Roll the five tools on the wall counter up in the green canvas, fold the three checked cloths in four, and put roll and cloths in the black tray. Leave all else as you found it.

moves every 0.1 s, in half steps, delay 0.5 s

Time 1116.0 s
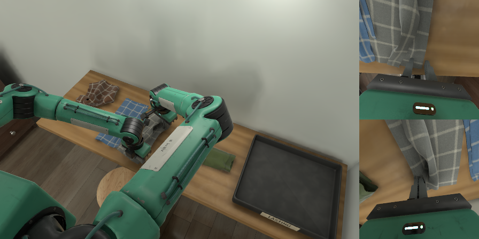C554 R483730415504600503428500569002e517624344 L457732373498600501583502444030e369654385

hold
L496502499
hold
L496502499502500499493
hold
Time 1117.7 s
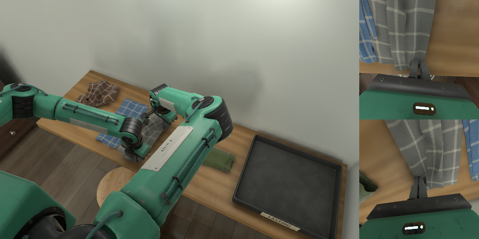C554 R483730415504600503428500569002e517624344 L457732373498600501583502444008e368654385

R497490499500498500500 L496492499500502500500
R496480499500494500500 L492482503
R492468501500490500500 L491468505497504499500
R490462501500488500500 L487458505497504497500
R488460502500488500500 L483456506497504497500
R484460503500490500500 L482456509
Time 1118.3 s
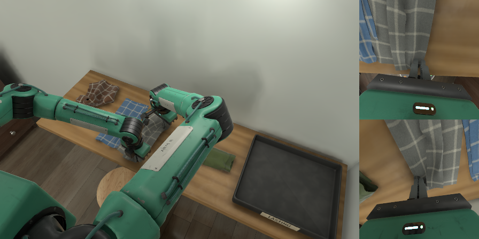C554 R483730415504600503428500569002e517624344 L457732373498600501583502444008e368654385

R482460509 L481458513e480474515
R481460511 L479460514e480474515
R477460514 L476462515e476476515
R475462513 L474464516
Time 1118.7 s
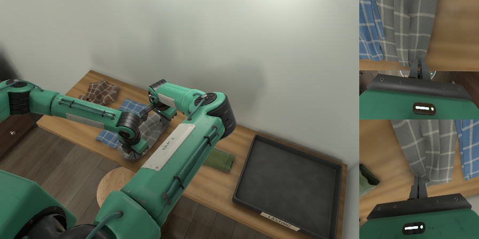C554 R482724415503600504423500564002e519620344 L455726374500600500582500442007e366652387

R476464515 L474466517
R476468517 L472470518
R472470518 L470472517
R471472519 L467474520
